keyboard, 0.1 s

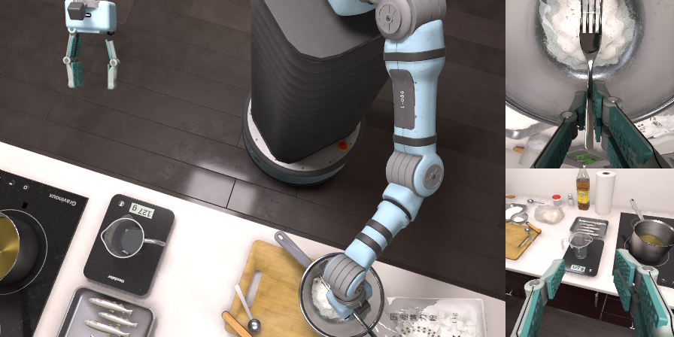R -315 859 395, -6 50 -87, -100 0 7, 60. L 228 1100 -60, 25 91 -33, 79 0 61, 8. Camera 1189, 0 97 24, 100 0 0

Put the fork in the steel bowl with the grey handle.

L> a1 x2
